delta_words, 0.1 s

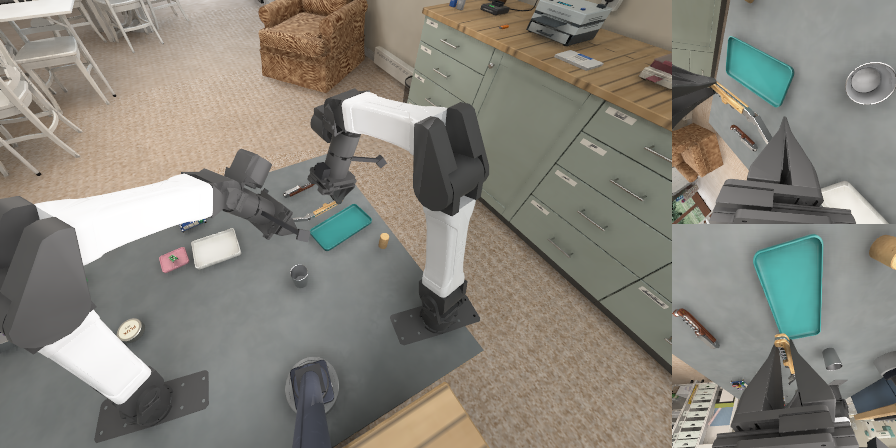R 5 538 501, -28 94 -18, 59 2 -81, 15. L -93 545 399, 37 85 37, -57 52 -63, 0. Camera 638, 0 79 61, 100 0 0

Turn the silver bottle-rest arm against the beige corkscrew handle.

R tipaway 0 close 10 L down 1 tipaway 0
